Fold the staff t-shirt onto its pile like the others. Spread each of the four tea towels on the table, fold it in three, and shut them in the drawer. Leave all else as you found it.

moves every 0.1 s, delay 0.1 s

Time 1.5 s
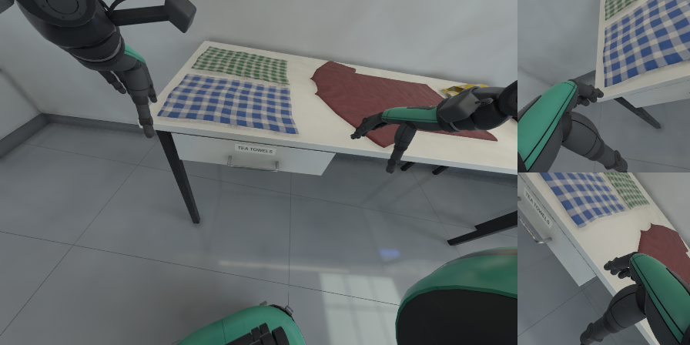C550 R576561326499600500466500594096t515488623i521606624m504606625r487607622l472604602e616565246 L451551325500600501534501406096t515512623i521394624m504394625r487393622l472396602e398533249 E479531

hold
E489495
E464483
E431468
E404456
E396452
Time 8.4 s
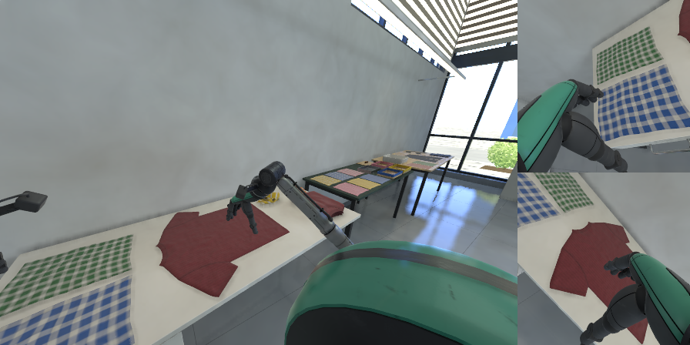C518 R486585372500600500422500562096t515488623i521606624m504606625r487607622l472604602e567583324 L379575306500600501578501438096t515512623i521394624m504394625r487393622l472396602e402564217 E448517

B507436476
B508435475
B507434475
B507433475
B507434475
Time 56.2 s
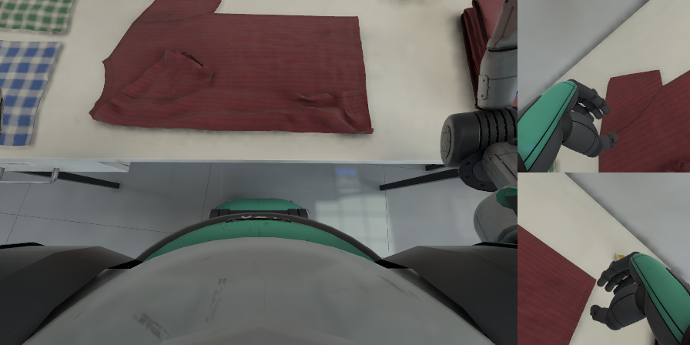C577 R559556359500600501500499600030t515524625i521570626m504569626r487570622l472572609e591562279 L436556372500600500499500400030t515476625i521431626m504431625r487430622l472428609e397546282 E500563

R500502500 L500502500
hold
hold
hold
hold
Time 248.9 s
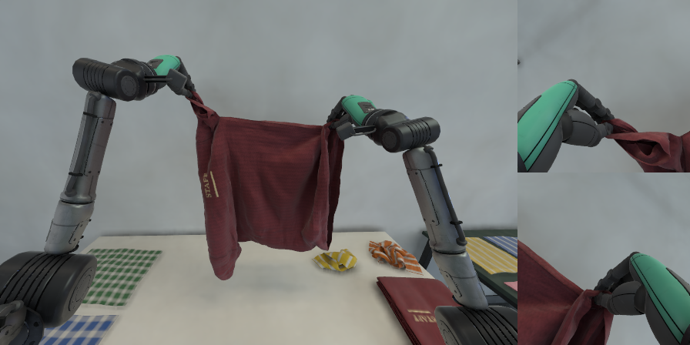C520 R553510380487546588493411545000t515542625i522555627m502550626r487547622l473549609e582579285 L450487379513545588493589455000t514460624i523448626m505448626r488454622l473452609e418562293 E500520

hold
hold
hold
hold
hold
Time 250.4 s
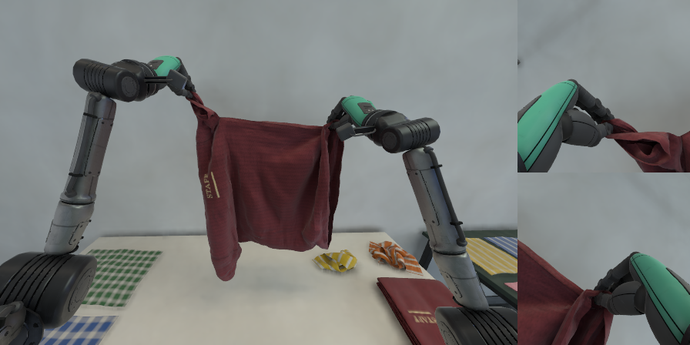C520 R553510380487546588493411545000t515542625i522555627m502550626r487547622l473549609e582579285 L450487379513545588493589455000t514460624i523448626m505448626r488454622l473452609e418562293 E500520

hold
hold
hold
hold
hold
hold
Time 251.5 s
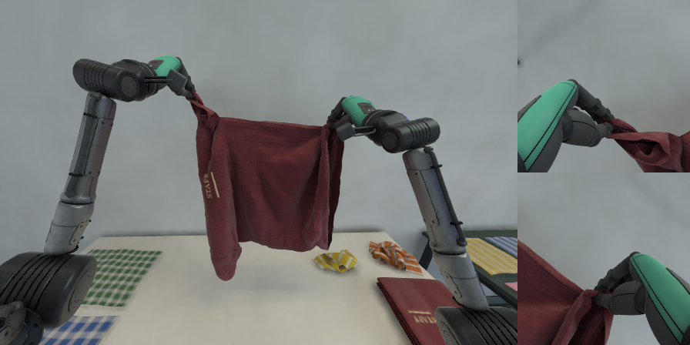C520 R553510380487546588493411545000t515542625i522555627m502550626r487547622l473549609e582579285 L450487379513545588493589455000t514460624i523448626m505448626r488454622l473452609e418562293 E500520

B501500500
B506500500
B513500500
B519500500
L500502506500500500500 B519500500
B513500500
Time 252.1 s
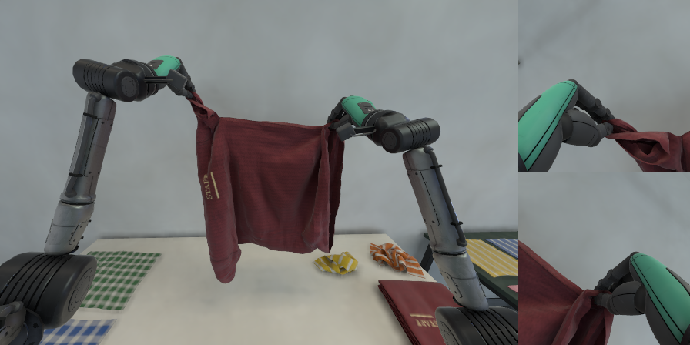C520 R553509380487545588493411545000t515542625i522555627m502550626r487547622l473549609e582579286 L450487379513545588493589456000t514460624i523448626m505448626r488454622l473452609e418562295 E500520

hold
hold
hold
hold
hold
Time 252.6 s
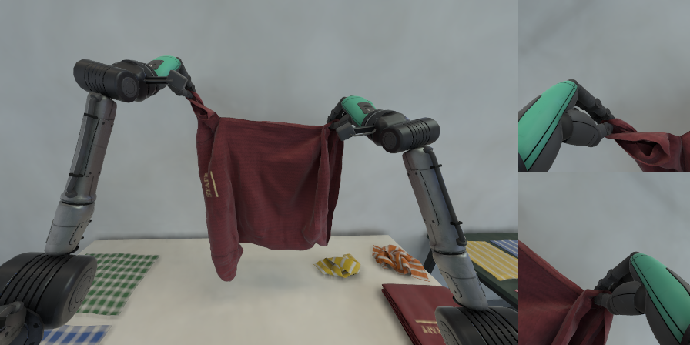C520 R553510380487546588493411545000t515542625i522555627m502550626r487547622l473549609e582579285 L450487379513545588493589456000t514460624i523448626m505448626r488454622l473452609e418562293 E500520

hold
hold
hold
hold
hold
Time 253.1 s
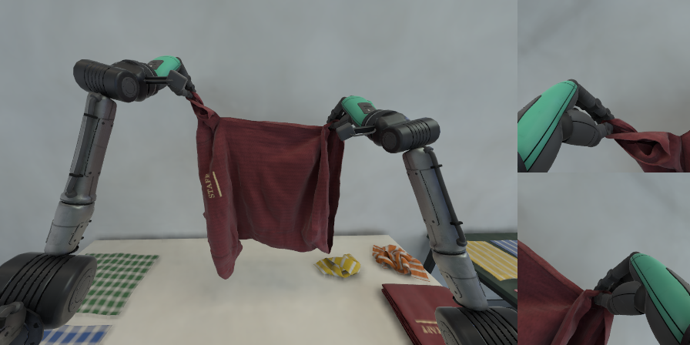C520 R553510380487546588493411545000t515542625i522555627m502550626r487547622l473549609e582579284 L450487379513545588493589455000t514460624i523448626m505448626r488454622l473452609e418562292 E500520

hold
R500501504 L500501504
R500503511 L500504511
R500506519501501500500 L500506518501499500500
R500507525501502500500 L500507524501498500500
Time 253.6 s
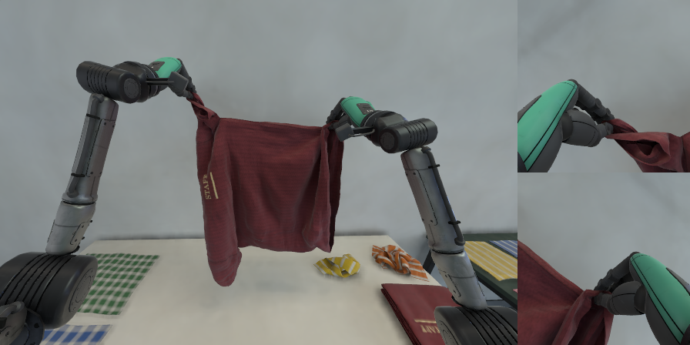C520 R553510382487546588493411545000t515542625i522555627m502550626r487547622l473549609e582579285 L450488381513545588493589455000t514460624i523448626m505448626r488454622l473452609e419562293 E500520

R499509530501502500500 L500510530501498500500
R500510534502502500500 L501511534501498500500
R500511537502502500500 L501512536502497500500
R501512538502503500500 L500512537502497499500
R501511538 L500512537502497499500
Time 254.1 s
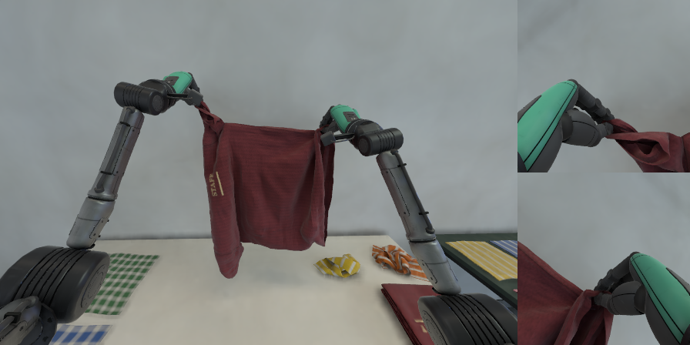C520 R552515398490544589495410544000t515542625i522555627m502550626r487547622l473549609e577577289 L450493396510544589495590457000t514460624i523448626m505448626r488454622l473452609e423561295 E500520

R501511537501502500500 L500511536
R500510537502502501500 L500511535501498500500
R500511536502503501500 L501511535502497500500e511482506
R500509533502503500500 L500510532e507479505
R501508529 L499508528501498500500
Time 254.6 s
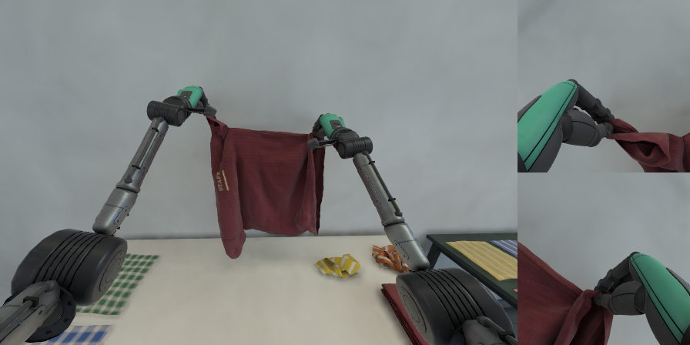C520 R552522419493542591497409542000t515542625i522555627m502550626r487547622l473549609e568567295 L450500417506541591497591459000t514460624i523448626m505448626r488454622l473452609e430552298 E500520

R501505520501501500500 L499505519
R500503512501501500500 L501503511501499500500
L501501504
hold
hold
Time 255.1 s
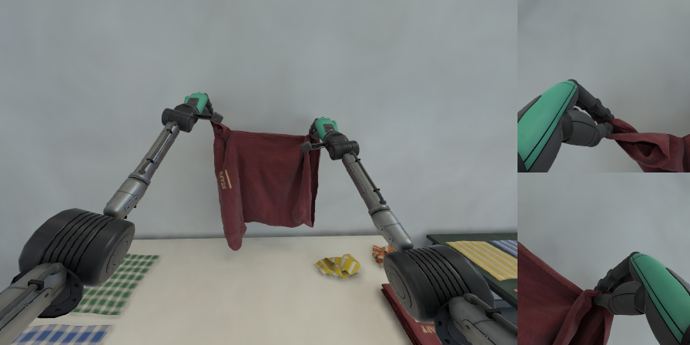C520 R552525427495541591497409541000t515542625i522555627m502550626r487547622l473549609e565562297 L450502425504541591498591459000t514460624i523448626m505448626r488454622l473452609e434547299 E500520

hold
hold
R501500500
R501502500 L500501499
R501506500 L499506499
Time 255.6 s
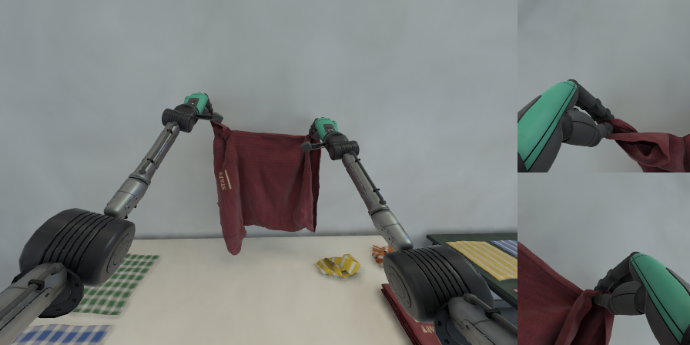C520 R552525427495541591497409541000t515542625i522555627m502550626r487547622l473549609e565563297 L450502425504541591498591460000t514460624i523448626m505448626r488454622l473452609e434548299 E500520

R500514499 L499514499
R500525499499500500500 L499525499499500500500
R500535500 L500534499
R500542500499500500500 L499541499499500500500
R500544499499500500500 L500544499499500500500
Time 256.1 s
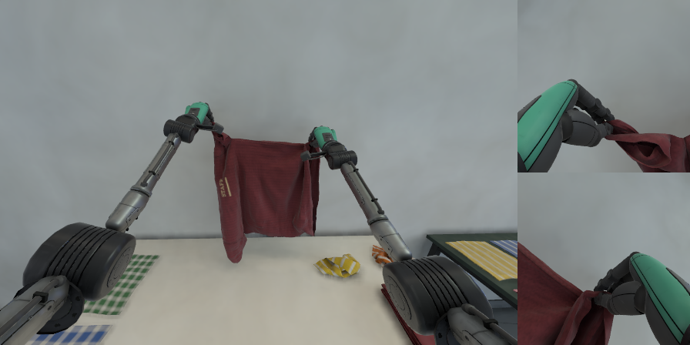C520 R552537427495542591497409542000t515542625i522555627m502550626r487547622l473549609e565570295 L450514425504541591498591459000t514460624i523448626m505448626r488454622l473452609e433558298 E500520

R500544499498500500500 L500544498499500500500
R500541498 L500541497499500500500
R500540497499500500500 L500540496498500500500
R501538497499500500500 L500538496
R501537497498500500500 L500537496
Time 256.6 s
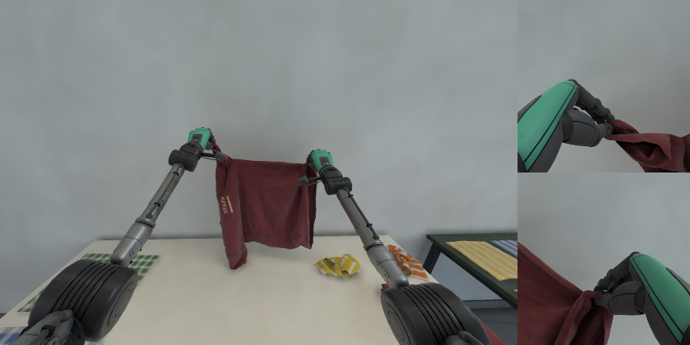C520 R552556426495543590497410543000t515542625i522555627m502550626r487547622l473549609e564578291 L450534424504543590498590457000t514460624i523448626m505448626r488454622l473452609e433570294 E500520

R500535496497500500500 L501536494498500500500
R499533492496499500500 L500534491495501501500
R500530486494499499500 L500531485493501501500
R500528478492498499500 L499529476492502501500
R500526472492498499500 L500529468492502500500e477524478
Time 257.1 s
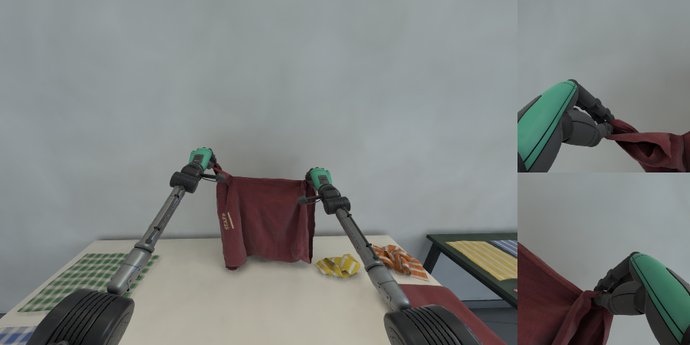C520 R552575422494549587497413549000t515542625i522555627m502550626r487547622l473549609e565585286 L450552420505549587497587451000t514460624i523448626m505448626r488454622l473452609e431580288 E500520

R499526468492498499500 L500527464492502500500e475523475
R499525467492498499500 L500527464492502501500e478521475
R500526469491498500500 L500527465491503501500e481519476
R500527472491498500500 L500528468491502501500e482516477
R500527474491498499500 L500528470491502501500e484513478
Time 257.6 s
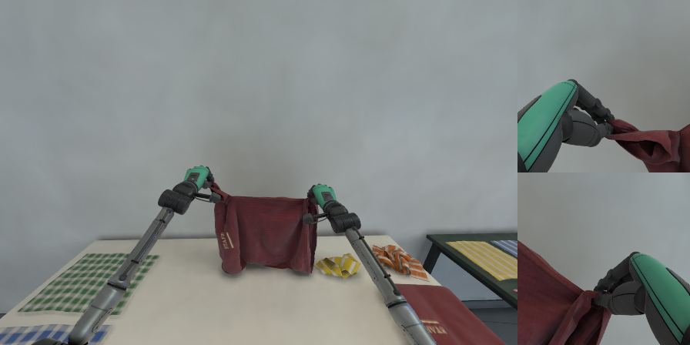C520 R553590405492562578494422562000t515542625i522555627m502550626r487547622l473549609e573599271 L450568401507562578494579438000t514460624i523448626m505448626r488454622l473452609e419594274 E500520

R500526474491498499500 L500529470490502501500
R500525474491499499500 L499528470490502501500
R500526475490499499500 L499528470490501501500
R500526475490498499500 L500528470491501501500
R500527475491498499500 L501528470491501501500
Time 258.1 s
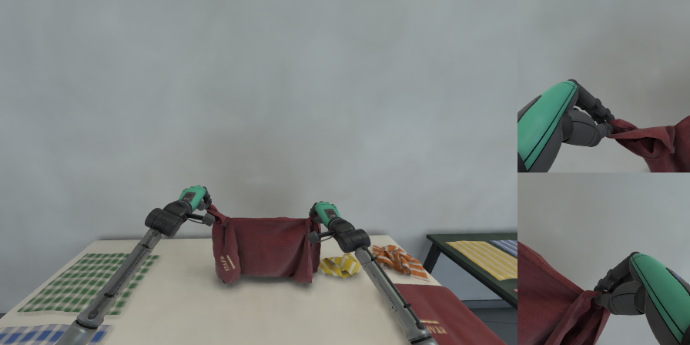C520 R552604392492574566491433574000t515542625i522555627m502550626r487547622l473549609e579603261 L450584386508574567492567427000t514460624i523448626m505448626r488454622l473452609e413599263 E500520

R500527475491499498500 L500528471491502502500
R500525477491499499500 L500527472491502501500
R500521479492499499500 L500524474491501501500
R500517483493499499500 L500519479493501501500
R500512489495499499500 L500513486495501501500
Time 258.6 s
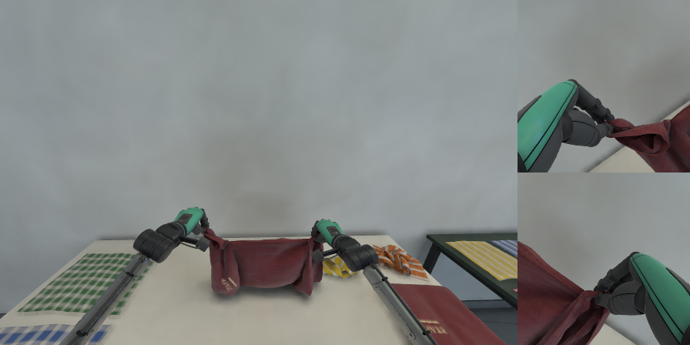C520 R553617380492583555488444582000t515543625i522555627m502550626r487547622l473549609e583605253 L450597371508583555489556418000t514460624i523448626m506448626r488454622l473452609e408602253 E500520

R500507494 L500507493
R500503498 L500503497
hold
hold
L499499500499500500500
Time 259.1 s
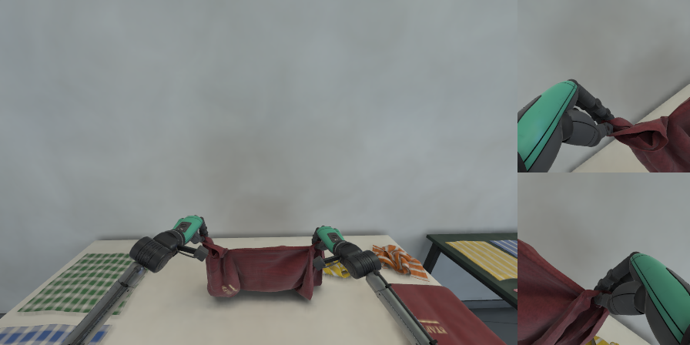C520 R553619377492585552487447584000t515543625i522555627m502550626r487547622l473549609e583605252 L450601368508585552488553416000t514460624i523448626m506448626r488454622l473452609e407602251 E500520

hold
L500499500
hold
hold
E500501
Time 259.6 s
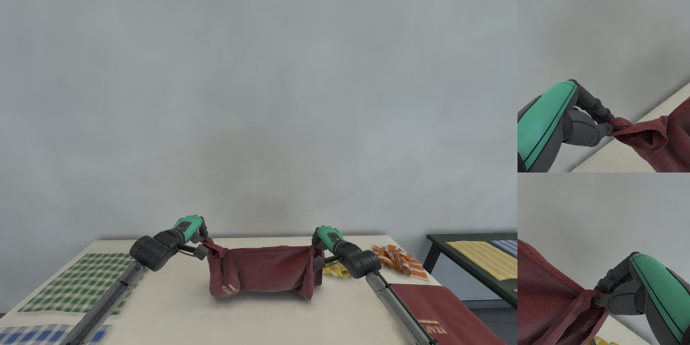C520 R553619377492585552487447584000t515543625i522555627m502550626r487547622l473549609e583605252 L450600368508585552488552416000t514460624i523448626m506448626r488454622l473452609e407602251 E500520

E500517
E500545
E500577
E500598
E500597
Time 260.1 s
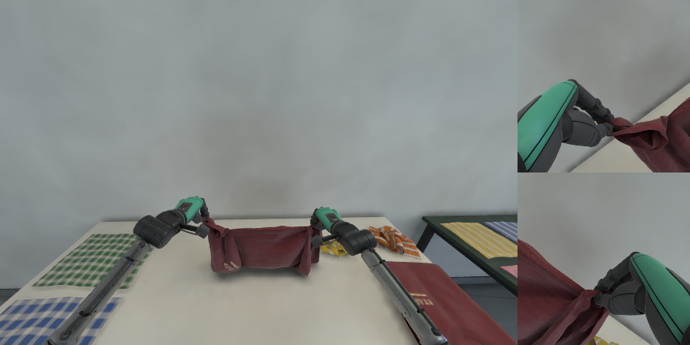C531 R553615378492585552487447584000t515543625i522555627m502550626r487547622l473549609e583601253 L450596369508585552488552416000t514460624i523448626m506448626r488454622l473452609e407597252 E500531

E500574
hold
hold
hold
hold
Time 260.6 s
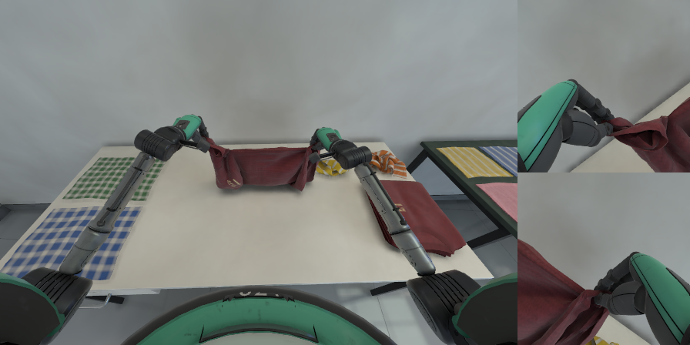C548 R553608382492585552487447584000t515543625i522555627m502550626r487547622l473549609e583594256 L450589372508585552488552416000t514460624i523448626m506448626r488454622l473452609e407590256 E500549

hold
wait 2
B497501500
B487502500
B472505500
R499497495500500500500 B458507501
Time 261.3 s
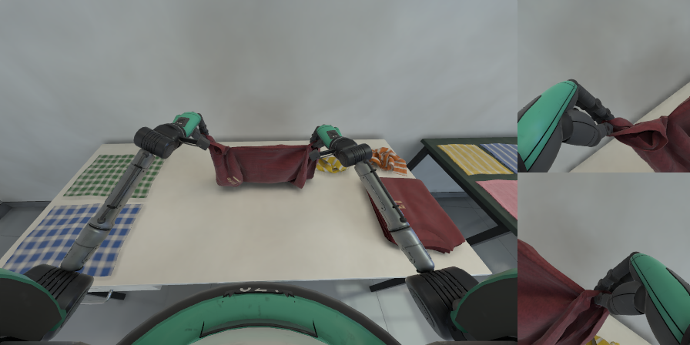C549 R553608381492585551487448584000t515543625i522555627m502550626r487547622l473549609e583593252 L450589372508586551488552415000t514460624i523448626m506448626r488454622l473452609e407590252 E500549

R499494491 B448510501
B440511501
B435512501
B435511501
B439511501
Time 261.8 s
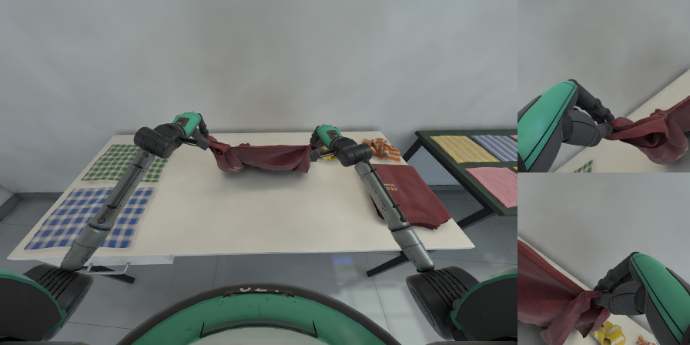C548 R553607382492585552487448584000t515543625i522555627m502550626r487547622l473549609e584594257 L450589373508585552488552416000t514460624i523448626m506448626r488454622l473452609e407590256 E500549

B445510501
B454508501
B466506501
B479504500
hold
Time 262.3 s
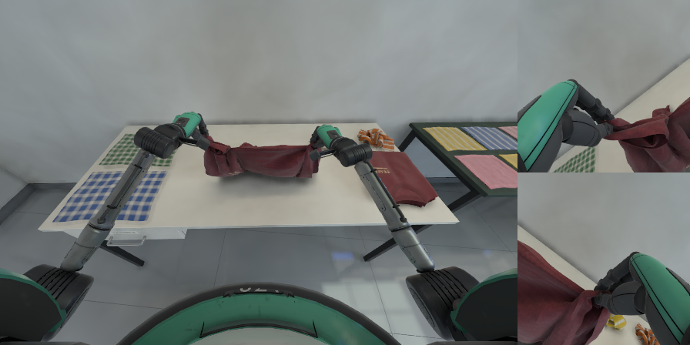C548 R553607382492585552487447584000t515543625i522555627m502550626r487547622l473549609e584594258 L450588373508585552488553416000t514460624i523448626m506448626r488454622l473452609e407590258 E500549

hold
hold
hold
hold
hold
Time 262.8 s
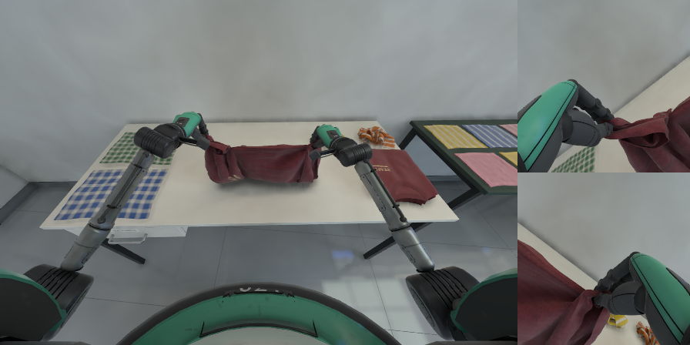C549 R553608381492585551487448584000t515543625i522555627m502550626r487547622l473549609e583594255 L450589372508585551488552415000t514460624i523448626m506448626r488454622l473452609e407590254 E500549

R500501496 L499501495 B500500500
R500506496499500500500 L500506495499500500500
R500513493497500499500 L500514492497501501500
R500517489495499499500 L500519486495501501500
R500521483494499499500 L500524479494501501500
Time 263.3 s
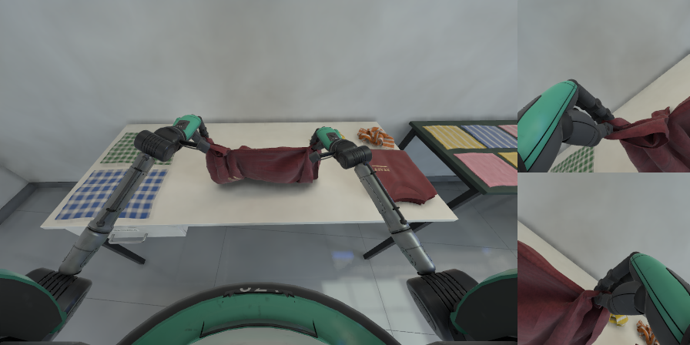C549 R553610380492586550487449585000t515543625i522555627m502550626r487547622l473549609e584594255 L450591370508586550487551415000t514460624i523448626m506448626r488454622l473452609e406590254 E500549

R500523480494499499500 L500525476494501501500
R500526480494499499500 L500528476494502501500
R500527482494499499500 L500528477494502501500
R500527483494499499500 L500529478494502501500
R500527483493499499500 L500529478494501501500
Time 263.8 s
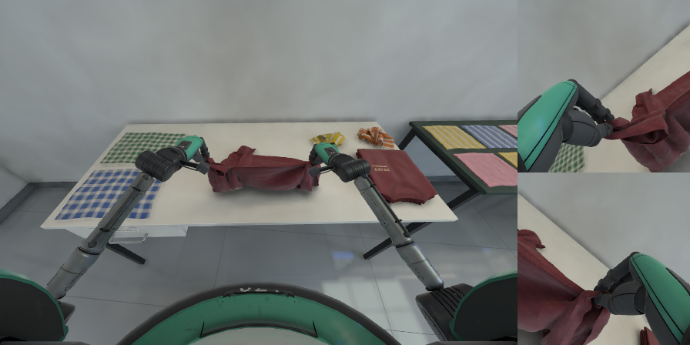C548 R553624370493591540484459590000t515543625i522555627m502550626r487547622l473549609e586595248 L450606358507591540484541410000t514460624i523448626m506448626r488454622l473452609e403592243 E500549

R500527483494499499500 L500529477493501501500
R500527483494499499500 L500529477493502502500
R500527483494499498500 L499529477494502502500
R500527484493499498500 L500529477494502501500
R500528484493499499500 L500529478493501501500
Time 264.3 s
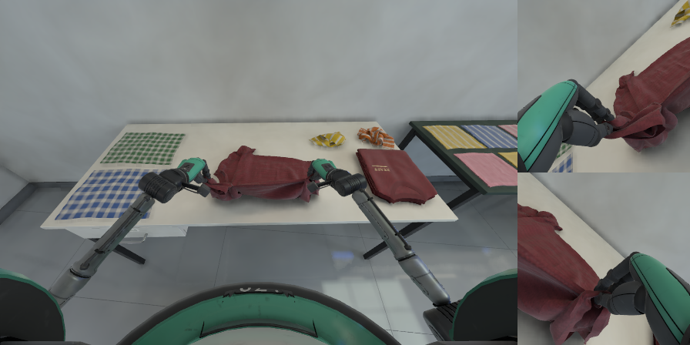C549 R553638361495595530482470593000t515543625i522555627m502550626r487547622l473549609e586596243 L450622346506595530481531407000t514460624i523448626m506448626r488454622l473452609e401591234 E500549

R500528484493498499500 L500530479493501502500
R500528485494498498500 L500530478493501502500
R500528485494499498500 L500530478494502502500
R499529485494499499500 L500529478494502501500
R500529485493499499500 L500530478493501501500
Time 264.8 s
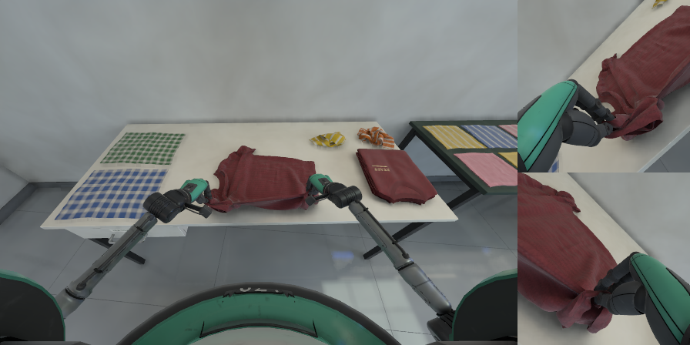C549 R553653352497598519479481596000t515543625i522555627m502550626r487547622l473549609e586596241 L450637334504598519478519404000t514460624i523448626m506448626r488454622l473452609e401591227 E500549

R500529486493499499500 L500530479493501502500
R500529487494499498500 L500530479494501502500
R500526488495499498500 L500527481494501501500
R500523489495499499500 L500523484495501501500
R500516492496499499500 L500516489496501501500
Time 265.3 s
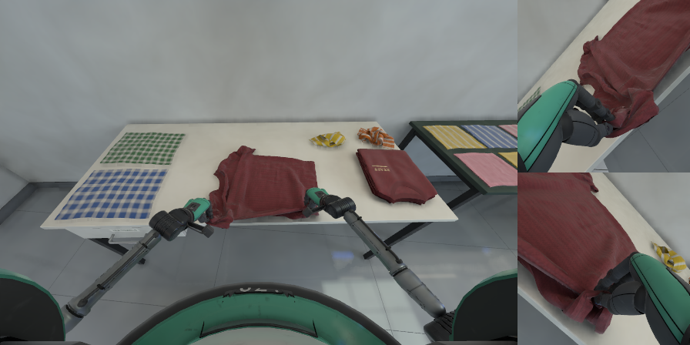C549 R553666345498600509477491597000t515543625i522555627m502550626r487547622l473549609e585597241 L450651324502600509476509403000t514460624i523448626m506448626r488454622l473452609e401591224 E500549

R500510496 L500511492
hold
hold
R500500500 L499500500
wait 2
E500509
